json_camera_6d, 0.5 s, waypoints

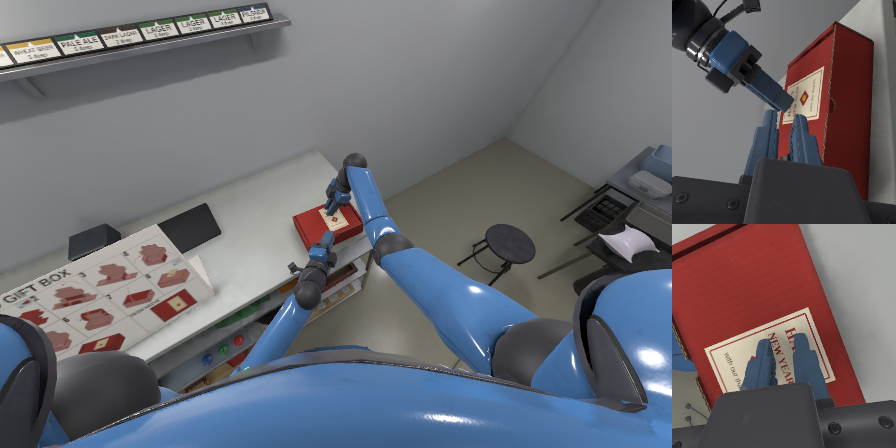R -25 -55 873, -39 60 70, -27 -80 54, 20. L -22 43 755, 25 -65 72, 14 75 64, 14. Base. Head -4 56. Camera 790, 0 -56 -83
{"right": {"position": [-0.025, -0.055, 0.873], "rotation": [-0.881, -0.024, -0.473, -0.269, -0.797, 0.542], "gripper": 0.020}, "left": {"position": [-0.022, 0.043, 0.755], "rotation": [0.959, 0.062, -0.275, 0.136, 0.754, 0.642], "gripper": 0.014}, "base": [0.000, 0.000, 0.000], "head": [-0.068, 0.972]}

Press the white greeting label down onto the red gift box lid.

{"right": {"position": [-0.004, -0.015, 0.856], "rotation": [-0.881, -0.024, -0.473, -0.269, -0.797, 0.541], "gripper": 0.020}, "left": {"position": [-0.077, 0.061, 0.694], "rotation": [0.959, 0.062, -0.276, 0.137, 0.753, 0.644], "gripper": 0.014}, "base": [0.000, 0.000, 0.000], "head": [-0.067, 0.972]}
